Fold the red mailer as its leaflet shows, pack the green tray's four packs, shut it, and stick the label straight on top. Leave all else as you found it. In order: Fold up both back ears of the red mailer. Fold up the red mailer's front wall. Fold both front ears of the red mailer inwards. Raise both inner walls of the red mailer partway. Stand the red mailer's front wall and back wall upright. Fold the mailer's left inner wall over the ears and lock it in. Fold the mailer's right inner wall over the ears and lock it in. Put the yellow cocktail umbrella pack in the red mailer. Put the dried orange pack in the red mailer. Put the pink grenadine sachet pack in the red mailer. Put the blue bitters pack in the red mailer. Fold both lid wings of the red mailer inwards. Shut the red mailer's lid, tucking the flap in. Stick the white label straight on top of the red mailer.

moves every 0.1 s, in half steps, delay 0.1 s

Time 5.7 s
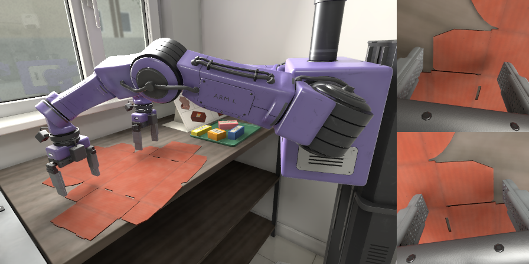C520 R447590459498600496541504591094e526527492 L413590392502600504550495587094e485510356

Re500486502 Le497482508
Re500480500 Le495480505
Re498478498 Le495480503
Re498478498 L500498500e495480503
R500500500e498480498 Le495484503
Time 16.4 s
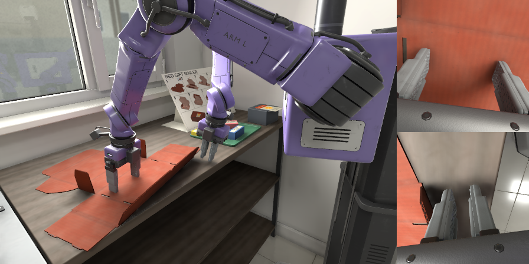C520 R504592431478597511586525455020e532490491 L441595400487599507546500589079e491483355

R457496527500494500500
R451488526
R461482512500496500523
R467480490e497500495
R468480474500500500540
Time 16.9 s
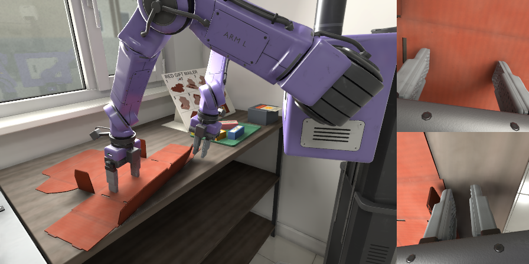C520 R497589434478597510587525458043e533490493 L441595400487599507546500589079e491483354

R458482462500500498526
R451484457
R448490450
R452496447e474514453
R456506450e475518457
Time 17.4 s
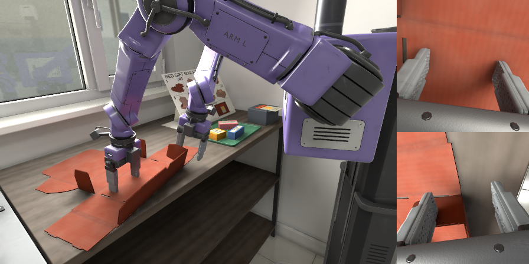C520 R488586426479597511588524458069e530490487 L441595400487599507546500589079e491482355

R459512456500500502468e476524461 L500518498
R469516466 L498500502498498498500
R482514473500500500460 L494474499498496498500
R493508483500500500463 L499432484500494500500
L509392461502492502492
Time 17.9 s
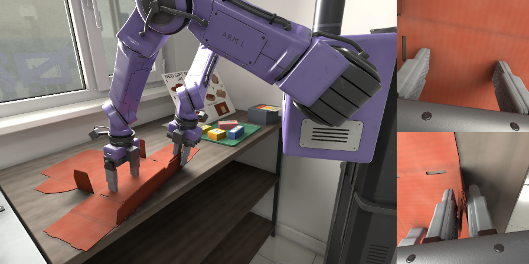C520 R481588417478597511587524458013e525494478 L441593400488599506544500590080e491482355

L530386434504476501500
L543402414508452499485
R502502500 L557442396511428498500
L567474384514412498486e582428459
L574496377517406497500e581440467
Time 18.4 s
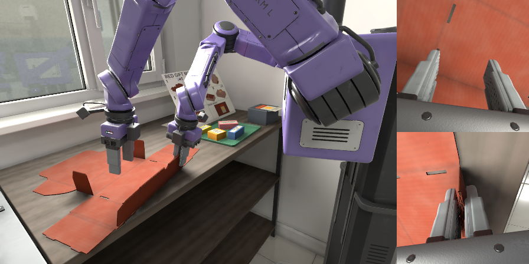C520 R482588417478597511587525458012e524494477 L448573384485599507515495599044e504465342

L576502375519402497486
L576506375519402495500
L569516382519402495491
L542550412519404495500
L509582447521406496500
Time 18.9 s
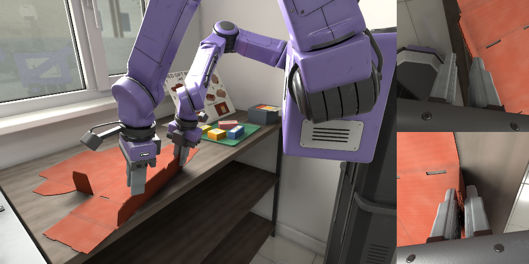C520 R482588417478597511587525458012e524494477 L464574357481598510445481581020e520454334

L483594481517420495500
L472580499513438496500
L470544511506464499500
L471514515504484501500
L470494519
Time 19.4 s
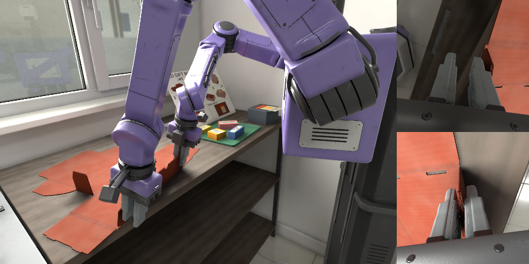C520 R482588417478597511587525458012e524494477 L460590355479597510412476542020e508461338

L473492526500500500518
L480492535
L488492547500500500525
L494492560
L499492567
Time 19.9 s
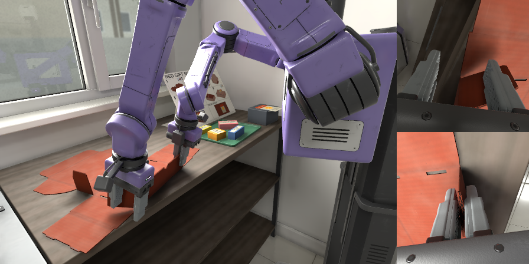C520 R482588417478597511587525457012e524494477 L456588363479597510412476542056e507462344

L508494568
L517496564
L527500555
L533502546500500500479
L533504532
